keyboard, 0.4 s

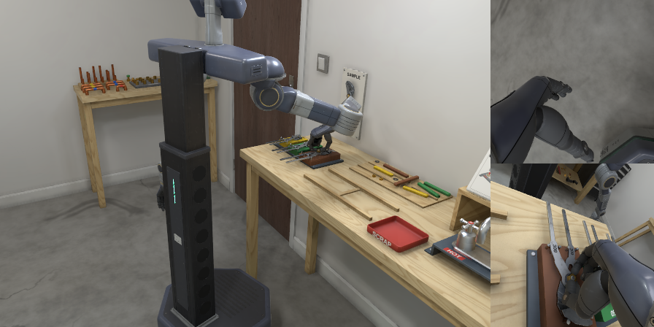R 316 718 1715, -4 100 0, -100 -4 7, 3, tips 18 33 106, 18 58 107, 7 43 70, -10 40 63, -21 39 56. L -377 1116 1925, 26 88 -40, 49 -48 -73, 96, tips 15 12 123, 21 -106 124, 4 -106 125, -13 -107 122, -28 -104 102. Base. Camera 1612, 0 41 91, 100 0 0

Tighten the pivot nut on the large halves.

R> d3 f1 s1 e47 x3 middle 0 0 -3 ring 0 0 -3 little 0 -1 -1
